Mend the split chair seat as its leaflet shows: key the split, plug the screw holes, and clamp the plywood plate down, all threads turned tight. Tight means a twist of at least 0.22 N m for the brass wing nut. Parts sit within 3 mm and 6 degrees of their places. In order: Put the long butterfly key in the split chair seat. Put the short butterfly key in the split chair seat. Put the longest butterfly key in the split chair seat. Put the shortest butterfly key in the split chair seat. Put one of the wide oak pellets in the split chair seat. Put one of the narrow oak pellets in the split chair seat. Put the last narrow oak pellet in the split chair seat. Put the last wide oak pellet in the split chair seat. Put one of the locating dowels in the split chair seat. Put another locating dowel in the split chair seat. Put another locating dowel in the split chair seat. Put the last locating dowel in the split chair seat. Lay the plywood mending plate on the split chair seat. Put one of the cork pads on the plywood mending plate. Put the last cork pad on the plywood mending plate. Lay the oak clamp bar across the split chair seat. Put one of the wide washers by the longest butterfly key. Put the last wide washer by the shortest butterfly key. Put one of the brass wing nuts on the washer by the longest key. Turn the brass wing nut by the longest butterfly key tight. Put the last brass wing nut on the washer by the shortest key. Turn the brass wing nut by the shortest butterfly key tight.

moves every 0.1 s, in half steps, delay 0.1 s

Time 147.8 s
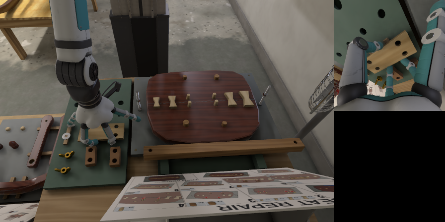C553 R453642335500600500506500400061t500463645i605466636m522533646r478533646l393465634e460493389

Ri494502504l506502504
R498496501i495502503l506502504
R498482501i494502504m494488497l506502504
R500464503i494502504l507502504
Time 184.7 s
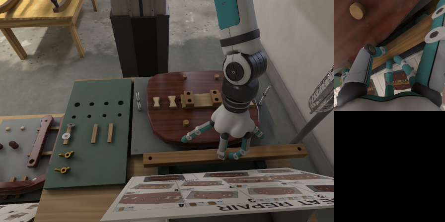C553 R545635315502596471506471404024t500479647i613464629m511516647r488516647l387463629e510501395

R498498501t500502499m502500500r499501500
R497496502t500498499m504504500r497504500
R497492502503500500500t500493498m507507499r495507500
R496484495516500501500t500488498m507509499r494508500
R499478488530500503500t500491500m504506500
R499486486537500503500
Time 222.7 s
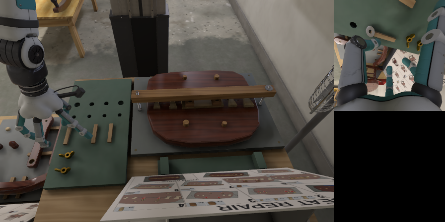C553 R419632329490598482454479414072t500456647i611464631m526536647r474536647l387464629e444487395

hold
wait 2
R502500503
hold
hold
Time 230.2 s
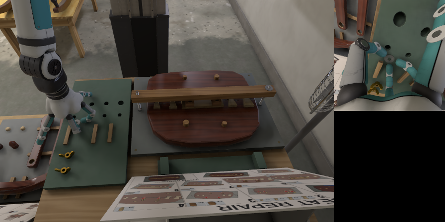C553 R427648346500600500588500452030t500477633i613464629m514519632r486519632l387464629e443495392

Rt500504500m497496500r503496500
Rt500504500m497496500r503496500
Rt500504500m497496500r503496500
Rt500500499m499500500r500500499
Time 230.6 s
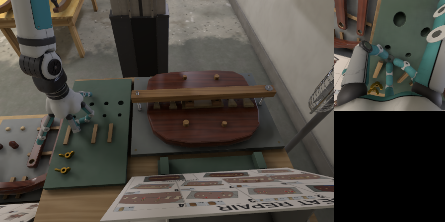C553 R427648346500600500588500452019t500483633i613464629m510514633r490514633l387464629e443495392

Rt500502498i498500502m499498498r501498498l502500501
Rt500505496i495501504m498497496r503497496l506502505
Ri494502505m498496497l506502505
Ri494502505r503496497l506502505
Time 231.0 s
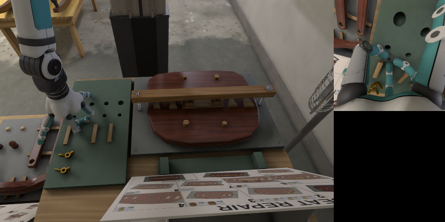C553 R427648346500600500588500452018t500483633i611464631m510514633r490514633l390464631e443495392

Ri494502505l506502505
Ri494502505l506502504
Ri494502505l506502504
R498490501i494502505l506502504
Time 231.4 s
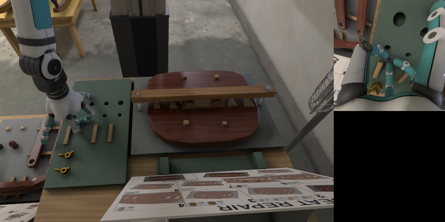C553 R427647347500600500588500452018t500483633i606465635m510514633r490514632l397467637e443495392

R498474501l507502504
R501448502i494502504l507502504
R505424504l506502503
R514404505i497501502l505502503
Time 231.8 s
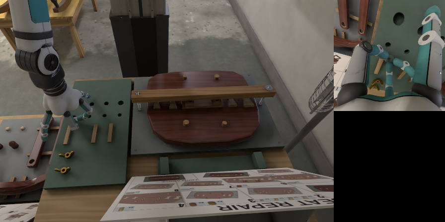C553 R427642346500600500588500452018t500483633i600467640m510514633r490514632l405469642e444490394

R526392508500498500500i496501502l504501502
R541396512
R557410517
R574432520i497501502r503496498
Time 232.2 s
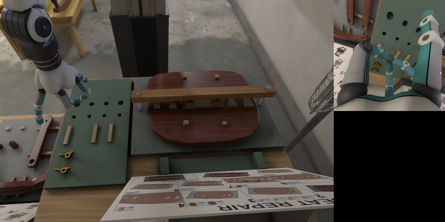C553 R432620348499600499588500453018t500483633i595469643m510514633r490514632l410471644e450473403

R588452522
R602472527
R614490530
R613502531i501500499
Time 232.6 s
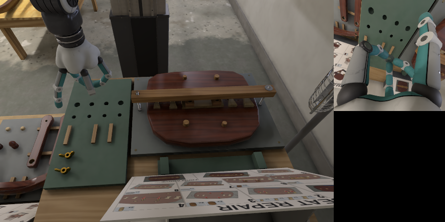C553 R451609353499600500588501453018t500483633i592470644m510514633r490514633l410471644e461463410

R601510530
R582518524
R563526518i498501501
R540528513
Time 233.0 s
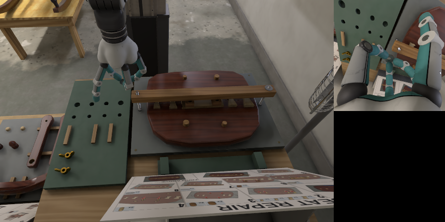C553 R473611358499600500588501453018t500483633i593470644m510514633r490514633l410471644e472461411

R520526507
R505516504
R500506503
hold
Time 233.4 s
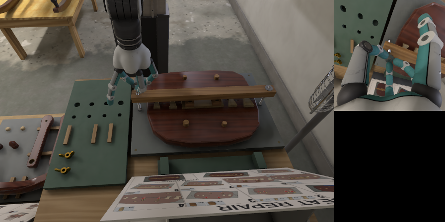C553 R479617360499600500588501453018t500483633i591471645m510514633r490514633l410471644e476464408

hold
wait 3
R496498501
hold
hold
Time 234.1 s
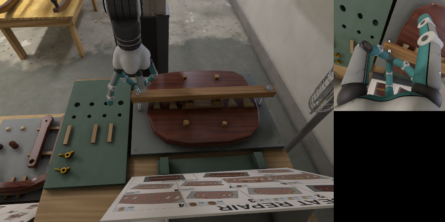C553 R479617360500600500588500453018t500483633i591471645m510514633r490514633l410471644e476464408

R498502501
R498512501498500501500
R498522501496500501500
R498522501
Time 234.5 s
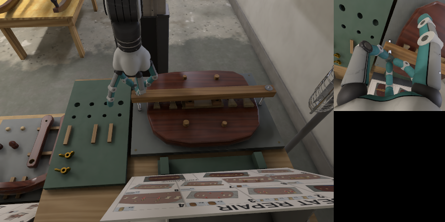C553 R479619360499600499588500453018t500483633i591471645m510514633r490514633l410471644e476465407

R498516501
hold
hold
hold
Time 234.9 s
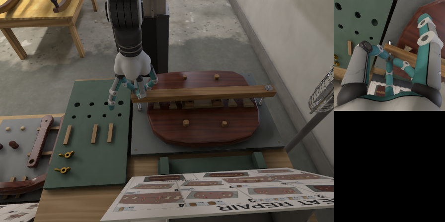C553 R479622360499600498588500453018t500483633i591471645m510514633r490514633l410471644e476468405

hold
R497500502
R497504502
R498508501
R498510501
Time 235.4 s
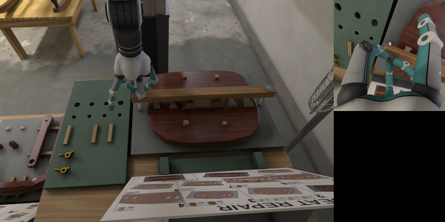C553 R479623360499600498588500453018t500483633i591471645m510514633r490514633l410471644e476468405

R500510503
R498512501
R498506501
Ri499500500m499496498r503496496
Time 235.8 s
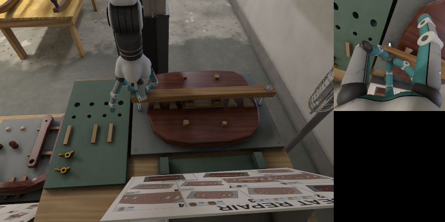C553 R479626360499600498588500453018t500483633i591471645m510514632r490514633l410471644e476470403

R497498502
hold
Ri499500500m498497498r502496497
Rt500502499i499500500m499499500r501498499
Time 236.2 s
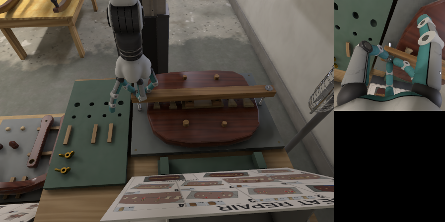C553 R479626360499600498588500453018t500483633i590471645m511513632r490514633l410471644e476470403

Rt500499500i501500500m500501500r500500501
Ri501500500r500501500
Rt500498500m501501500r499501500
Rm501501500r499502500
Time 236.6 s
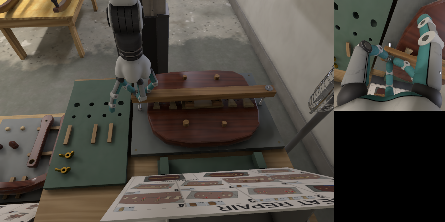C553 R479626360499600498588500453019t500482633i590471645m511514633r490514633l410471644e476470403

Rt500497500m502502500r498502500
Rt500494500i510497494m503505500r496505500l490497495
Rt500495500i515495491l487496492
Ri517494488l484495490
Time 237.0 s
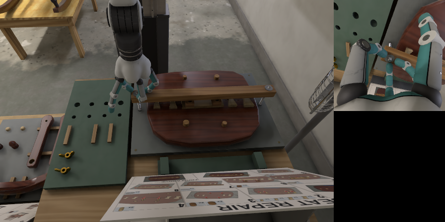C553 R479626360499600498588500453028t500477633i595469642m513517633r487518633l405469642e476470403

Ri513496490r499501500l486496490
Ri508497493l490497492
Ri505499496
R498494501i503499498l497499497
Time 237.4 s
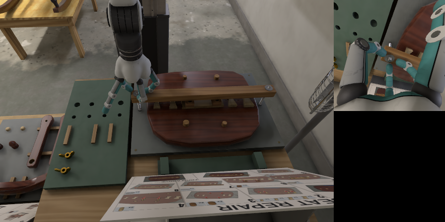C553 R479626360499600498588500453032t500476633i610464631m515519633r486520633l390464631e476470403

R498486501
R500476503
R498470504
R498472501
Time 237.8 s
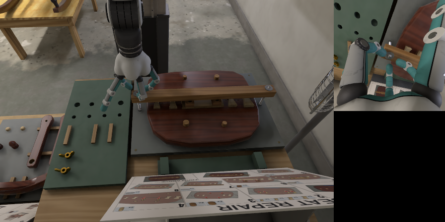C553 R479622360499600498588500453032t500476633i613463629m515519633r486520633l388464629e476468405

R498480501
R498488501
hold
hold
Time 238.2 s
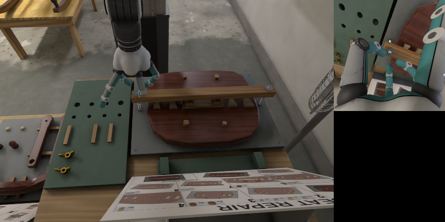C553 R479619360499600498588500453032t500476633i613463629m515519633r486520633l388464629e476465407

hold
Rt500495504m503504504r497504504
Rt500478513m513519513r487518513
Rt500454516m524534516r476533516
Rt500446508m530542509r469542509
Rm526535500r474536500
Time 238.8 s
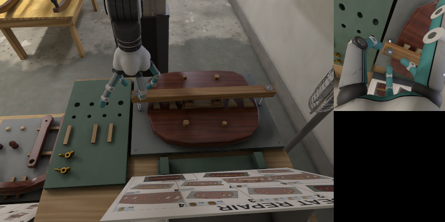C553 R479619360499600498588500453077t500451647i613463629m527537646r473537646l388464629e476465407

Rt500479497m515521497
hold
Rm502503499
Rt500503500m500499500r500499500
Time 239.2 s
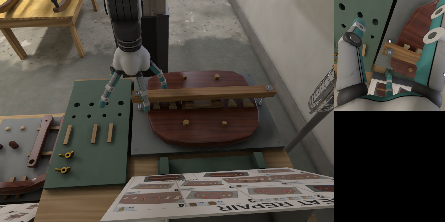C553 R479619360499600498588500453158t500411647i613463629m552572647r448572647l388464629e476465407

R496486501t500510500m497496500r503496500
R492472496t500512499m496494500r505494500
R486466488500502500500t500510499m494493499r506493499
R477470479500504500500t500507499m494492499r506492499
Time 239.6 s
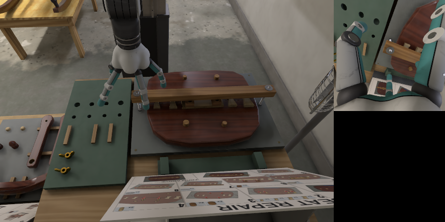C553 R479616359499600498588500453149t500420647i613463629m550568647r451568647l388464629e475463409

R473476473500506500500t500505500m494492500r506492500
R471480471500506500500t500504500m494492500r506492500
R470482470500508500500t500505500m494491500r506491500
R470486470500510500500t500506500m494491500r506491500
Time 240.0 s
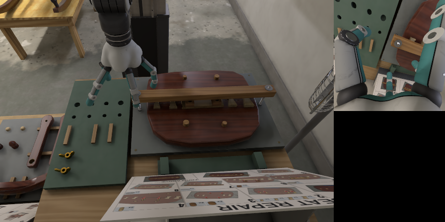C553 R473611353499600498586500449127t500428647i613463629m542558647r458558646l388464629e472462410

R469490471500512500500t500507500m494491500r506491500
R467492469500512500500t500507500m493491500r507491500
R469492468500514500500t500507500m493491500r507491500
R469494468500516500500t500508500m493491500r507490500
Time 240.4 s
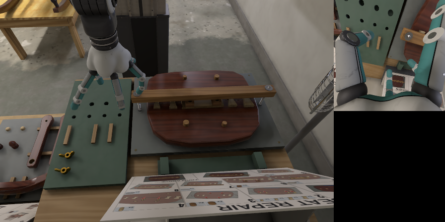C553 R467608346499600499582500442104t500436647i613463629m534547647r466547646l388464629e469464408

R469494468500516500500t500508500m493491500r507490500
R467496469500516500500t500508500m493490500r507490500
R469496468498518501500t500509500m493490500r507491500
R469498468500520500500t500510500m493490500r507491500
